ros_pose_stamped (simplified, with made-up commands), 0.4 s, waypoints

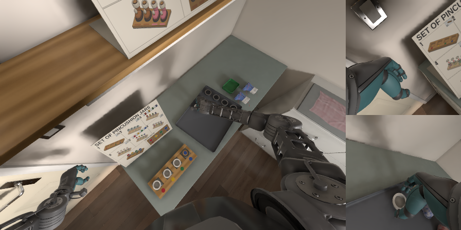R 532 -339 33, 0 0 -100, 91 -41 0, 59, tips 15 10 125, 24 84 126, 7 84 125, -10 40 66. L 296 429 209, 0 2 -100, -96 -28 -1, 29, tips 15 -25 124, 24 -69 125, 6 -69 126, -10 -40 66. Base. Head -19 69. Camera 213 -18 871, 34 -12 -93, -33 -94 0
right_pose: {position: {x: 0.5318, y: -0.3392, z: 0.0326}, orientation: {x: 0.838, y: 0.545, z: -0.002, w: 0.002}}
right_gripper: {position: 0.0593}
right_thumb: {thumb_x: 0.0148, thumb_y: 0.0097, thumb_z: 0.1247}
right_index: {index_x: 0.0241, index_y: 0.0837, index_z: 0.1258}
right_middle: {middle_x: 0.0065, middle_y: 0.0842, middle_z: 0.1254}
right_ring: {ring_x: -0.0100, ring_y: 0.0403, ring_z: 0.0659}
left_pose: {position: {x: 0.2959, y: 0.4286, z: 0.2088}, orientation: {x: -0.800, y: 0.600, z: 0.005, w: 0.009}}
left_gripper: {position: 0.0289}
left_thumb: {thumb_x: 0.0147, thumb_y: -0.0250, thumb_z: 0.1243}
left_index: {index_x: 0.0236, index_y: -0.0688, index_z: 0.1252}
left_middle: {middle_x: 0.0063, middle_y: -0.0692, middle_z: 0.1257}
left_ring: {ring_x: -0.0102, ring_y: -0.0404, ring_z: 0.0657}
base: {forward: 0.0000, left: 0.0000, turn_left: 0.000}
head: {pan: -0.335, tilt: 1.199}

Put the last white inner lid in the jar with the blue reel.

right_pose: {position: {x: 0.5321, y: -0.3386, z: 0.0232}, orientation: {x: 0.838, y: 0.545, z: -0.001, w: 0.002}}
right_gripper: {position: 0.0590}
right_thumb: {thumb_x: 0.0148, thumb_y: 0.0098, thumb_z: 0.1247}
right_index: {index_x: 0.0241, index_y: 0.0841, index_z: 0.1257}
right_middle: {middle_x: 0.0065, middle_y: 0.0835, middle_z: 0.1254}
right_ring: {ring_x: -0.0100, ring_y: 0.0402, ring_z: 0.0659}
left_pose: {position: {x: 0.2959, y: 0.4285, z: 0.2088}, orientation: {x: -0.800, y: 0.601, z: 0.005, w: 0.009}}
left_gripper: {position: 0.0294}
left_thumb: {thumb_x: 0.0146, thumb_y: -0.0248, thumb_z: 0.1244}
left_index: {index_x: 0.0234, index_y: -0.0692, index_z: 0.1259}
left_middle: {middle_x: 0.0063, middle_y: -0.0694, middle_z: 0.1258}
left_ring: {ring_x: -0.0102, ring_y: -0.0404, ring_z: 0.0658}
base: {forward: 0.0001, left: -0.0001, turn_left: 0.000}
head: {pan: -0.334, tilt: 1.199}
